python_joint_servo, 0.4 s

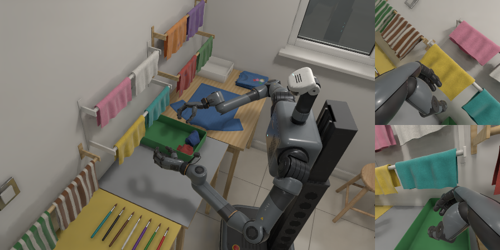R joints -9 69 -15 124 23 -22 96, 560 -257 170, 38 68 -64, 92 -37 15, 35, tips 17 21 123, 26 73 125, 6 73 125, -15 73 121. L joints 17 36 -40 101 -52 -21 173, 629 39 222, 52 -85 -9, -85 -51 -11, 33, tips 17 -22 124, 26 -71 125, 6 -71 125, -15 -71 121. Torso joints 618. Base. Camera 465 1039 1346, 4 -73 -68, -99 -12 7
right.servo_j([-0.159, 1.201, -0.266, 2.164, 0.401, -0.384, 1.681])
right.gripper.move(0.035)
right.move_thumb(0.017, 0.021, 0.123)
right.move_index(0.026, 0.073, 0.125)
right.move_middle(0.006, 0.073, 0.125)
right.move_ring(-0.015, 0.073, 0.121)
left.servo_j([0.299, 0.637, -0.699, 1.764, -0.902, -0.375, 3.011])
left.gripper.move(0.033)
left.move_thumb(0.017, -0.022, 0.124)
left.move_index(0.026, -0.071, 0.125)
left.move_middle(0.006, -0.071, 0.125)
left.move_ring(-0.015, -0.071, 0.121)
torso.move(0.618)
base.move(0.000, 0.000, 0.000)

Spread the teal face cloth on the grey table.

right.servo_j([-0.158, 1.180, -0.282, 2.153, -0.031, -0.613, 1.999])
right.gripper.move(0.036)
right.move_middle(0.006, 0.072, 0.125)
right.move_ring(-0.015, 0.072, 0.121)
left.servo_j([0.300, 0.639, -0.700, 1.766, -0.897, -0.377, 3.009])
left.move_index(0.026, -0.072, 0.125)
